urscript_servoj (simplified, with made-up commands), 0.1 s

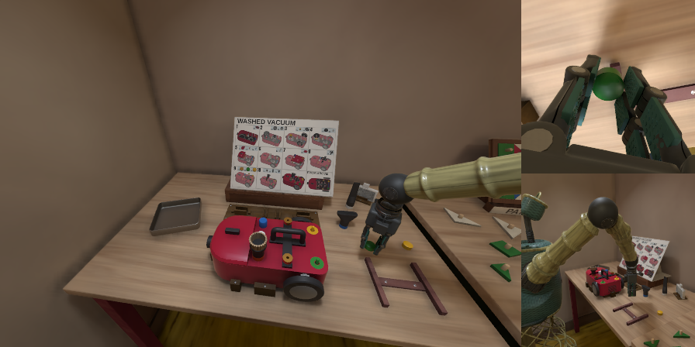R joints 138 32 30 117 -61 -51 71, 652 -193 91, 0 0 -100, -30 -95 0, 29. Torso joints 590. Base. Camera 136 29 625, 81 28 -52, 33 -94 0
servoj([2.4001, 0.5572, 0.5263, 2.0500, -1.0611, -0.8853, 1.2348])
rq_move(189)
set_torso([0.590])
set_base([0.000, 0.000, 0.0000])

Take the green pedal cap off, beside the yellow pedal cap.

servoj([2.3649, 0.5757, 0.4904, 1.9812, -1.0748, -0.8760, 1.2672])
rq_move(211)
set_torso([0.589])
